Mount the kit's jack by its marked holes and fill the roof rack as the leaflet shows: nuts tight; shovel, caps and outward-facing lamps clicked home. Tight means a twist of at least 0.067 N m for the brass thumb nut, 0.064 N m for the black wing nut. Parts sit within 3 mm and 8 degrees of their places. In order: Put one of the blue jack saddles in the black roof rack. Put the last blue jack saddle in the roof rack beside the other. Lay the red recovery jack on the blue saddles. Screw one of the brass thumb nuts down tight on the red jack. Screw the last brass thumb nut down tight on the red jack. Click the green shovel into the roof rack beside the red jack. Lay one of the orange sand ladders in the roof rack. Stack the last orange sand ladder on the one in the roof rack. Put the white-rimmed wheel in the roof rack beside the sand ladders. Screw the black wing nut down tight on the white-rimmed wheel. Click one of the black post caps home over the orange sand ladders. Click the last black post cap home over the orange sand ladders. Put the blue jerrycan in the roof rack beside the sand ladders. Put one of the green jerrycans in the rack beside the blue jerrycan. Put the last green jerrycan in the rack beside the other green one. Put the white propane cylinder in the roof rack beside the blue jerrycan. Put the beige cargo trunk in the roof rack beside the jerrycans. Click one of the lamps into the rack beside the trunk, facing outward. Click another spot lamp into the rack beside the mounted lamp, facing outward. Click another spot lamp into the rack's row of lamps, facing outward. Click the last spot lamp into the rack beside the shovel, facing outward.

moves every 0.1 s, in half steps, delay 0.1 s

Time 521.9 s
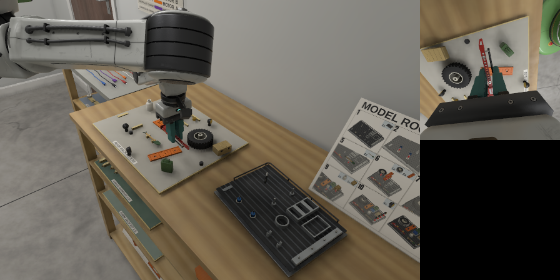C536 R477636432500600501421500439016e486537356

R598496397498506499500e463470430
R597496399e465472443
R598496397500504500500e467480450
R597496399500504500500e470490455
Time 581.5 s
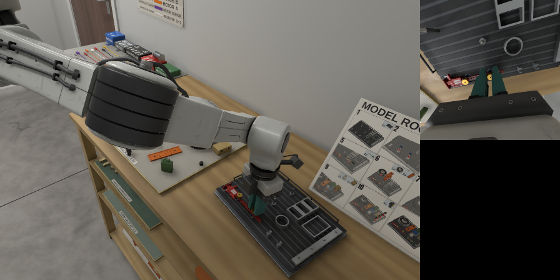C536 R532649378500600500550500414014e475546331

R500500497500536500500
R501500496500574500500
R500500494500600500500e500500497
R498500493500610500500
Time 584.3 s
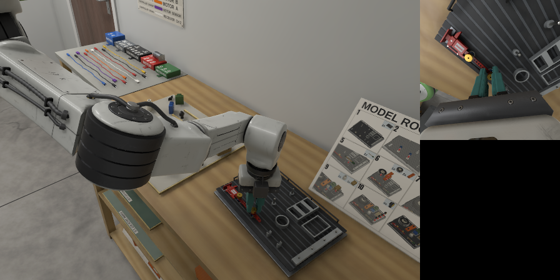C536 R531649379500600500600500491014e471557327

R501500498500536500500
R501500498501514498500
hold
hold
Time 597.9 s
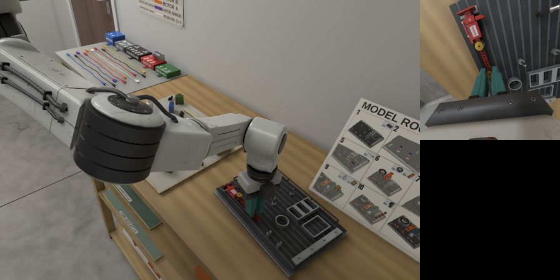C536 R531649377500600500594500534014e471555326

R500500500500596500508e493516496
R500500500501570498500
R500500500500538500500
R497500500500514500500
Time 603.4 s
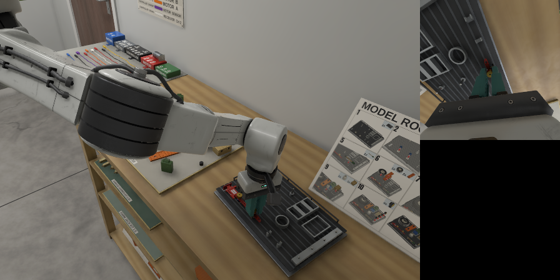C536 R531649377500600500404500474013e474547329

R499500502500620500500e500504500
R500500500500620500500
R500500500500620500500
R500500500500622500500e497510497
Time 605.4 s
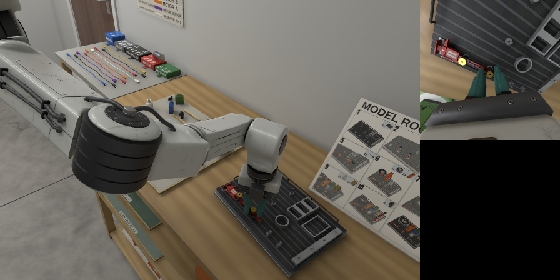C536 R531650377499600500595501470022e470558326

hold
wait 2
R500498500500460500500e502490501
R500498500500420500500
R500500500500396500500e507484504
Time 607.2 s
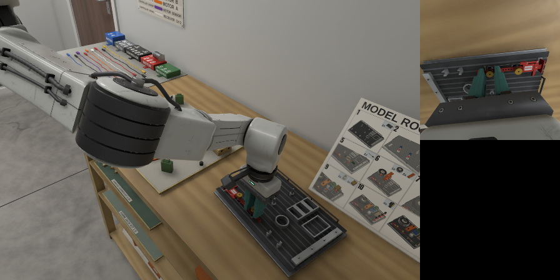C536 R530650377500600500430500571022e473550328

R499498502500378500500
R500498500500380500500e505494504
R501500498500380500500
R500498500500380500500e506490505
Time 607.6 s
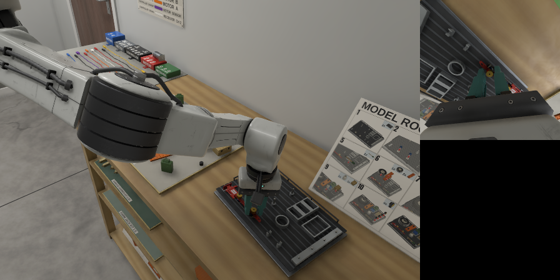C536 R530650377500600500400500492022e473548329

R500496500500380500500
R500500500500380500500e505488504
R499502502500380500500
R500498500500380500500
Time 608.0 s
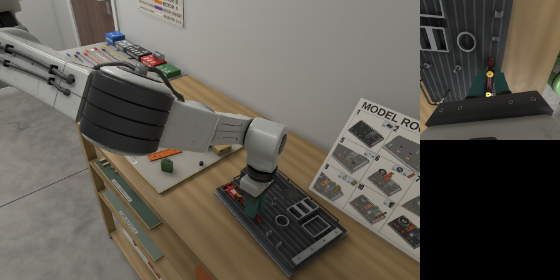C536 R530650377500600500442500418022e474546330

R498500499500380500500e500496500
R501500498500380500500
R500500500500384500478e502492504
R500500500500404500500
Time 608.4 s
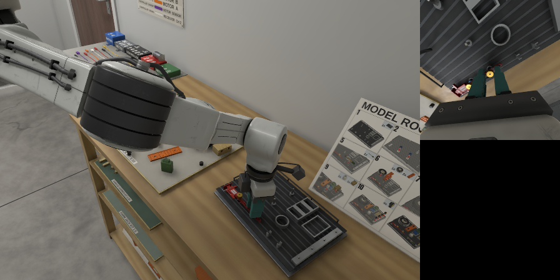C536 R531649377500600500526500403022e474545330

R500498500500430500500
R500498500500462500500
R500500500502486501500
hold
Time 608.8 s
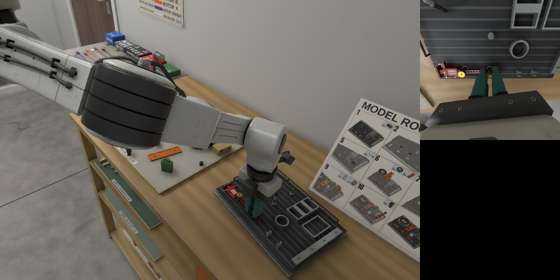C536 R531649377500600500571500430014e475545330

hold
hold
hold
R500500500500536500500e500498500
R500500500500574500500
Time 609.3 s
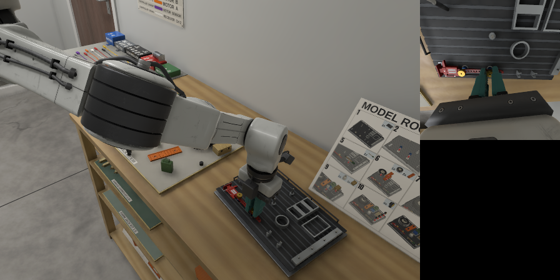C536 R531649377500600500570500429014e475545330

R500500500498598499500e498500499
R500500500498608499500
R500500500500612500500e498500499
R500500500500614500500
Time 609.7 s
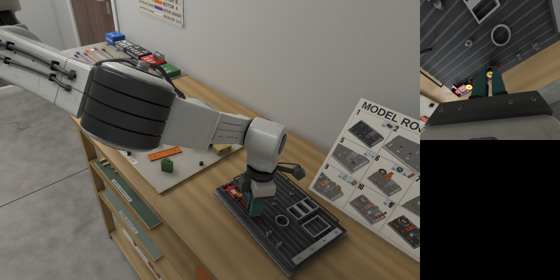C536 R531650377500600500505500400013e474545330

R499500502500614500500
R499500502500612500500e498502496
R499500502500612500500
R499500502500612500500
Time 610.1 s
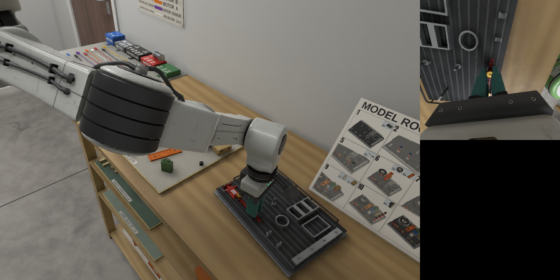C536 R531650377500600500431500428013e474546330

R499500502500614500500e498504499
R499500502500614500500
R499500502500612500500
R499500502500612500500e498508496
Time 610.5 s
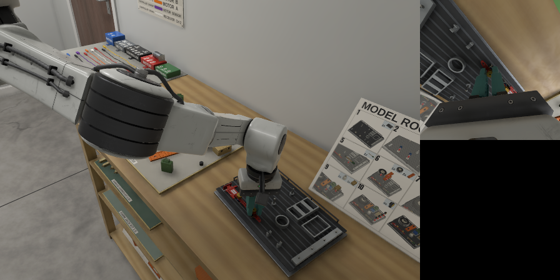C536 R531650377500600500400500502013e474547329

R499500502500614500500
R500500500500614500500e498506499
R500500500501612498500
R500500500501612498500e495506496
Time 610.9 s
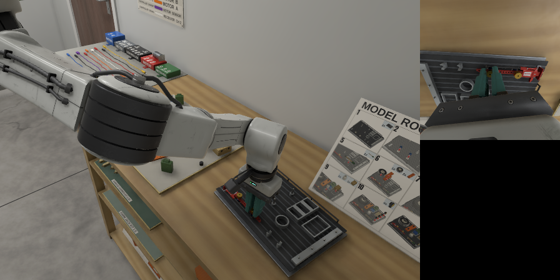C536 R530650377500600499433500574013e473549329

R500500500500614500500
R499500502500610500500
R499500502500592500500e497508495
R499500502501566498500
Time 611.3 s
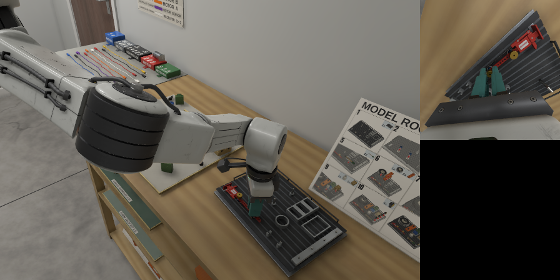C536 R531650377500600499506501600013e472551328

R500500500500536500500
R500500500500514500500
hold
hold
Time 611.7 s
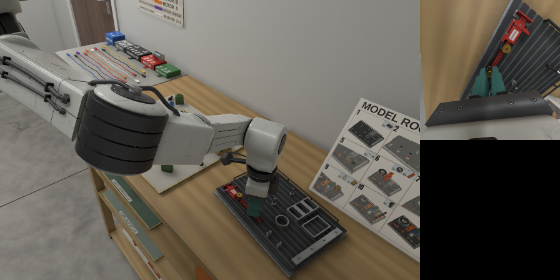C536 R531650377500600500528500596013e472552327

R500500500500500500510
R500500500500500500509
hold
hold
R500498500
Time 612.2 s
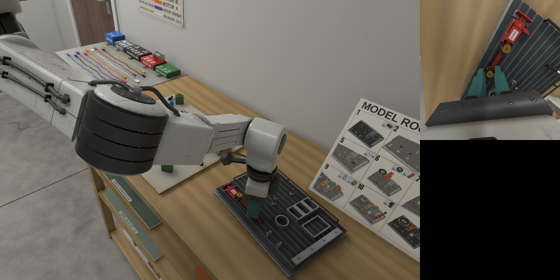C536 R531650377500600500528500596023e472552327

hold
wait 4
R500476500
R496450505500498500497
R482432521497482500500e497450495
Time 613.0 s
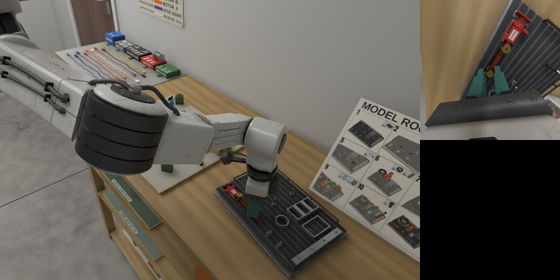C536 R531648377500600500528500596022e472551327

R460434542494462500500e505438507
R435458571490438502500
R414488595485418505500
R406500607483408507500e544484565
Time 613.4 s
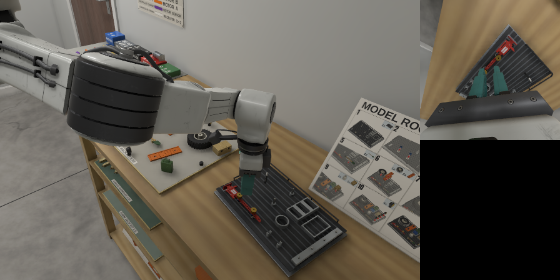C536 R523636386501600496503504600019e473540328

R405502608482406508500e549484580
R405504605482408511500e552490596
R403504607482408514500e551496609
R406502607483410517500e548500622
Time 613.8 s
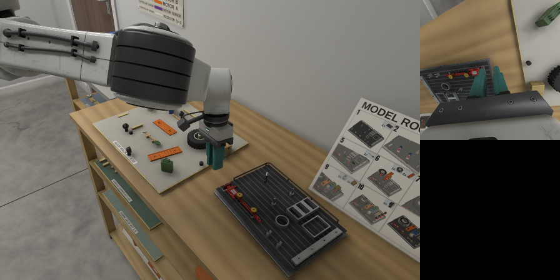C536 R502636408503599484439515578019e482538344

R406502607482410521500e541506638
R406502607480410523500e532510648
R405502608480410525500e521514655
R403502607481412528500e507520658
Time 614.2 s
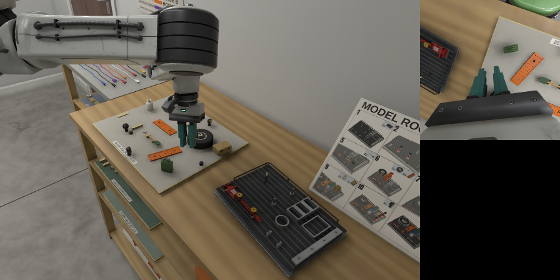C536 R482637430504596472403511521019e490538372

R403502607481414531500e493520659
R406504607479414533500e479528657
R412508601482420532500e468536645
R435518571487444523500e471532600
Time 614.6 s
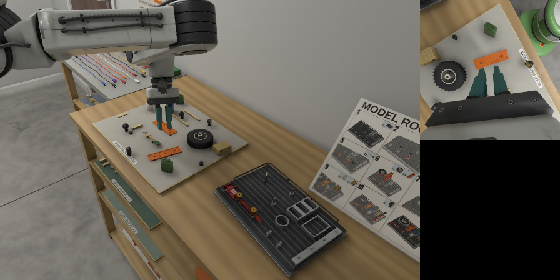C536 R462637452506592461410488458019e489543406

R465522536494470513500
R489516512498488506500
R497506503
hold
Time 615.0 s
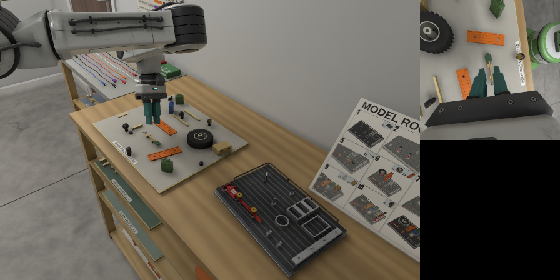C536 R452641462507590456427474436019e484548420

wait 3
R500500500
hold
hold
R491512492500498500500
R482526484500496500500
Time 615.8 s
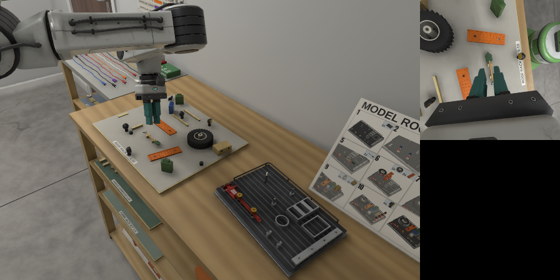C536 R452642462507590456427475436019e484548420

R485536487
R494538495
R501538498
R500532500
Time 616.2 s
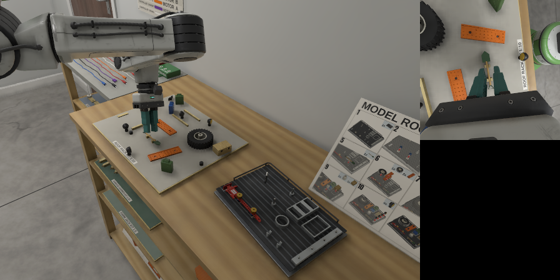C536 R450649460507590456428474435019e483553420

R500524500
R500516500500500500481
R500508500
R499504502
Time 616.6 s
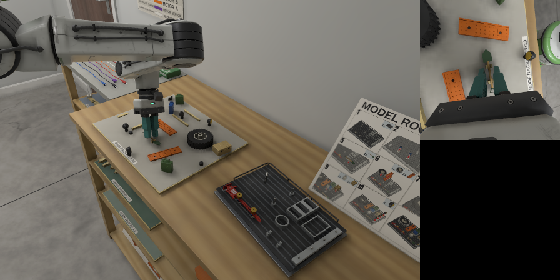C536 R450654460507590456428474435019e483557421

hold
hold
hold
hold
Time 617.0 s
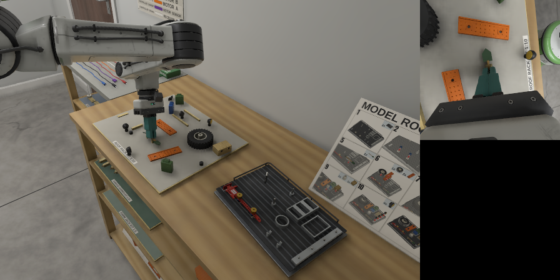C536 R450654460507590456428474435003e482558421

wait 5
R501476498
R501450498
R505428494
R514424481
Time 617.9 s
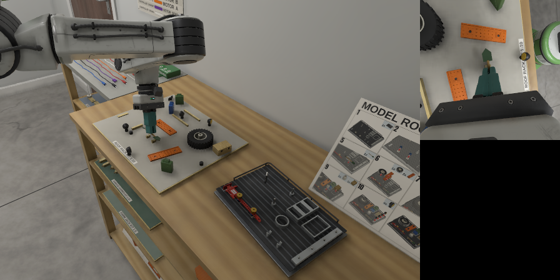C536 R450648460507590457428475435003e483555420

R543440448501502498500e524442436
R571464416502504494500e529448400
R587482398504504493500e525456384
R590492395502504494500e518464377
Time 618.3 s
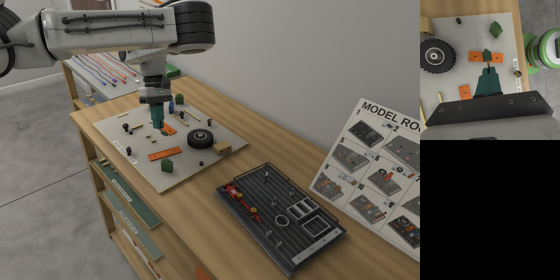C536 R461637447509590458426478436003e488543407

R591494394502504494500e509466375
R591498394505504494500e499466377
R591496394504504493500
R591496394504504493500
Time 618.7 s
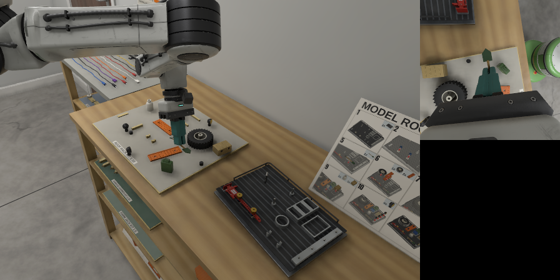C536 R481636425511591461424483438003e491536381

R591496394504504493500
R591496394504504493500e471474400
R592496395505504494500e467474413
R592496395505504494500e464496410
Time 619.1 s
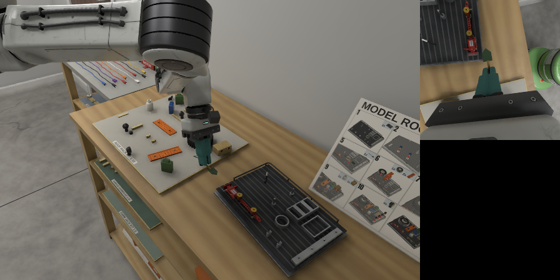C536 R501635403514592463421488440003e487531358

R591496394504504493500e461512408
R590498395504504493500e462514419
R591496396504504493500e466504438
R591496394505504494500e472500454
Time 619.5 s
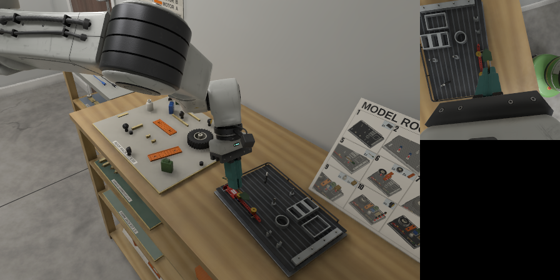C536 R520635382517592466419493442003e479531340

R591502394505504494500e475508459
R584512401505504494500
R559536432502502494500e490556475
R532558464501500496500e495570482
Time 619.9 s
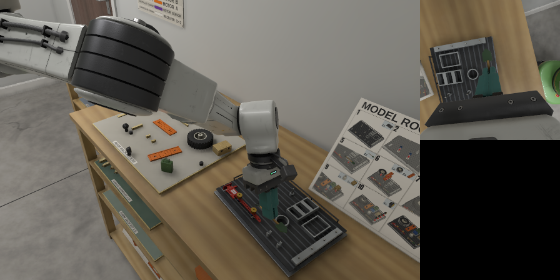C536 R539636361519593468417498444003e474533331

R511560488e500564494
R503546500e505540504
R499526504
hold
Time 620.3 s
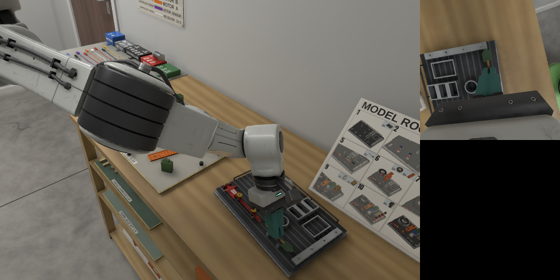C536 R542647358521593469417499444003e474546330

hold
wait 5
R500500500
R501502498
R501504498
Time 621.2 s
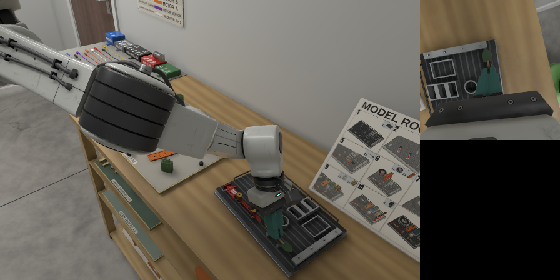C536 R542648358521593469417500444003e474546330

R500506500e500514494
R500506500e494524492
R498504499e492524491
R500504500e492516493
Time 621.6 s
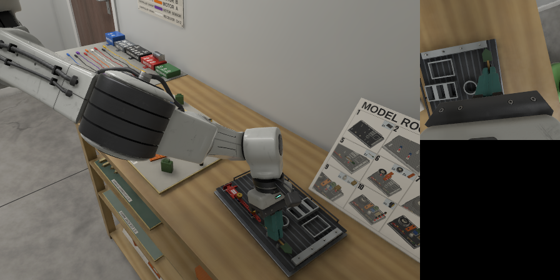C536 R542649358521593469417499444003e474549329

R500508500
R500510500
R500510500
R500508500
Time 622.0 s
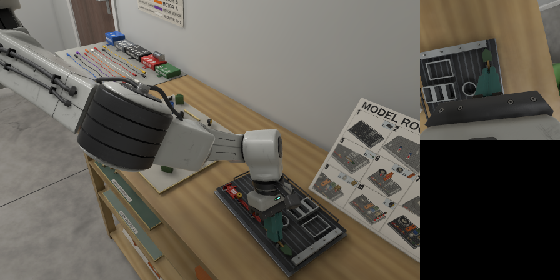C536 R542650358521593469417499444003e473552329

R498510499
R498514499
R498516499
hold
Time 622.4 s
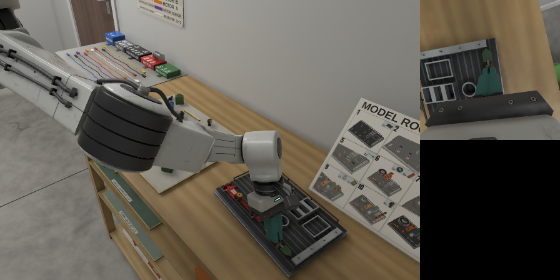C536 R542651358521593469417500444003e473553329

R500514500
hold
hold
R500506500
R500500500500500500511
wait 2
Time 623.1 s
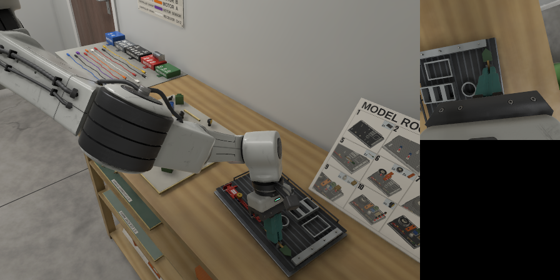C536 R542651358521593469417499444003e473553329

hold
R498498499
hold
hold
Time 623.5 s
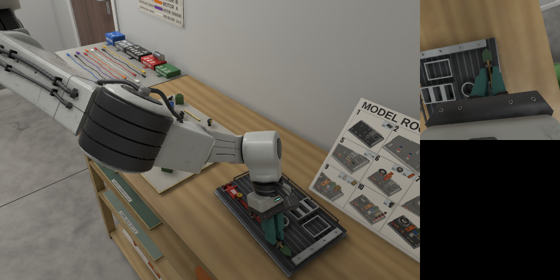C536 R542651358521593468417499444014e473553329

hold
R500476500
R499450502503502500532
R491428511504506498500
R478424526505514497500
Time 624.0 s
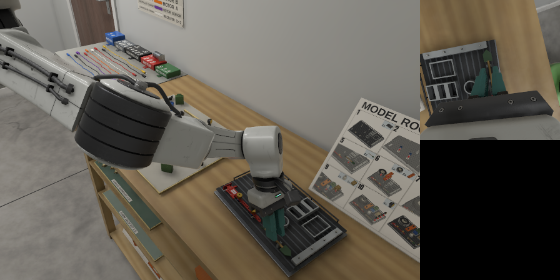C536 R541646358521593469417500444014e472549328

R447448560512530495500
R419478589519548493500
R405498605522558493500
R404504610522560493500e509522511
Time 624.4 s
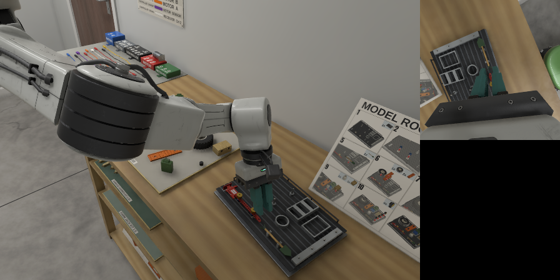C536 R531635369518595473407507463014e470545324

R402508611521560494500e514524518
R401506613520560496500
R399506611518560497500
R401508610520560499500
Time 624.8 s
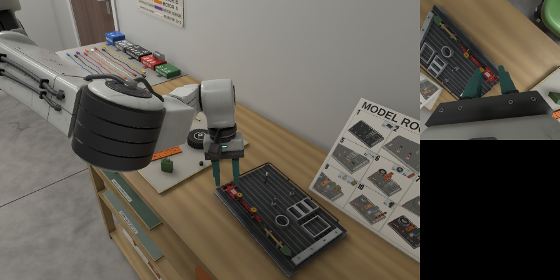C536 R510636392513597481401515507042e472551327

R402506608518560500500e520560541
R402506608517562502500
R402506611517562502500
R404506610516562503500
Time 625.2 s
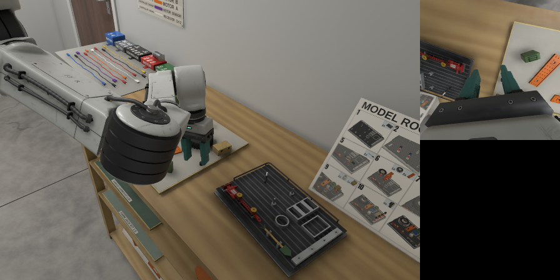C536 R489637414507599489414511550046e476565336

R402506608514562505500e515574580
R407510602512558505500
R435518571509540505500
R465524536506522502500
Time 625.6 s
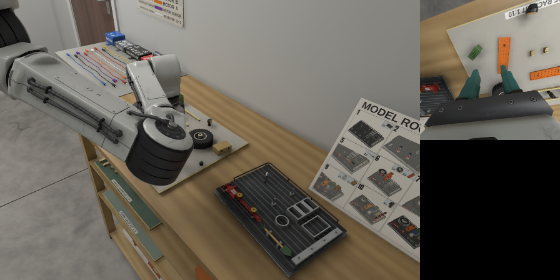C536 R469639436502600498443503582046e479581352

R488518514
hold
hold
hold
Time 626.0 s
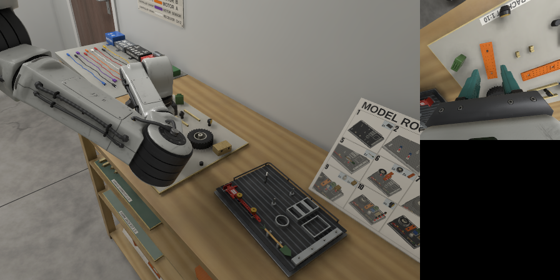C536 R464642441500600500452500588046e477586356

hold
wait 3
R500512500e500514500
R500526500
R498544499
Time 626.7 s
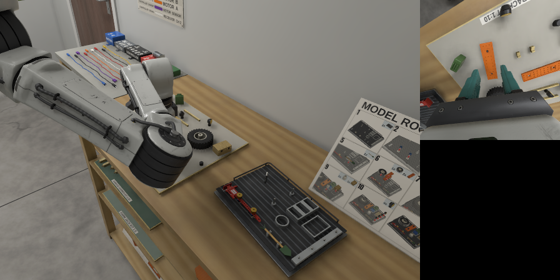C536 R464644441500600500452500588046e477587356

R498550499
R500548500
R500536500
R500524500
